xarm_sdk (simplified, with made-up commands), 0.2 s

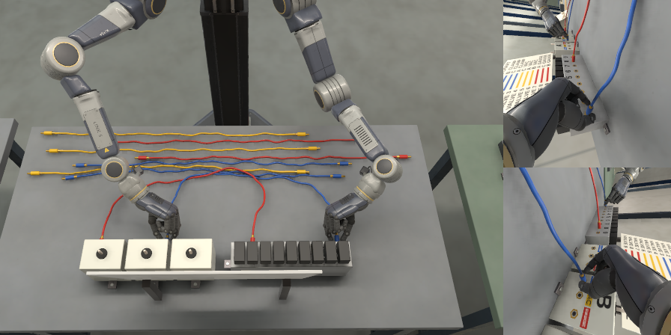R 680 -150 60, 71 3 -70, 1 100 4, 9, tips 15 29 124, 15 64 125, 7 43 74, -10 40 66, -21 39 59. L 681 327 53, 71 -4 -70, 1 100 -5, 10, tips 14 -30 124, 15 -64 126, 7 -44 67, -10 -41 60, -21 -39 55. Base. Camera 1076 81 1202, -47 1 -88, 1 100 0
right.set_servo_cartesian([680.2, -150.2, 59.8, 176.5, 45.4, 177.2])
right.set_gripper_position(83)
right.move_thumb(14.7, 29.4, 124.2)
right.move_index(15.1, 64.3, 125.1)
right.move_middle(6.7, 43.3, 74.3)
right.move_ring(-9.7, 40.0, 66.1)
right.move_little(-21.2, 39.1, 59.1)
left.set_servo_cartesian([681.0, 327.1, 52.6, -176.2, 45.5, -177.7])
left.set_gripper_position(84)
left.move_thumb(14.5, -29.6, 124.5)
left.move_index(15.2, -64.0, 125.8)
left.move_middle(6.8, -44.3, 67.1)
left.move_ring(-9.8, -40.8, 60.2)
left.move_little(-21.4, -39.4, 55.4)
base.move(0.0, 0.0, 0.0)

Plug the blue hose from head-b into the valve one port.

right.set_servo_cartesian([680.2, -150.1, 59.7, 176.5, 45.3, 177.1])
right.set_gripper_position(82)
right.move_thumb(14.3, 29.9, 124.3)
right.move_index(14.6, 64.2, 125.1)
right.move_middle(6.6, 43.4, 74.5)
right.move_ring(-9.7, 40.0, 65.5)
right.move_little(-20.9, 39.1, 59.1)
left.set_servo_cartesian([681.1, 327.2, 52.4, -176.3, 45.4, -177.7])
left.set_gripper_position(3)
left.move_thumb(15.5, -35.9, 124.5)
left.move_index(16.0, -58.0, 125.8)
left.move_middle(6.0, -43.9, 74.5)
left.move_ring(-9.8, -40.6, 66.3)
left.move_little(-20.9, -39.2, 60.0)
base.move(-0.1, 0.0, 0.0)
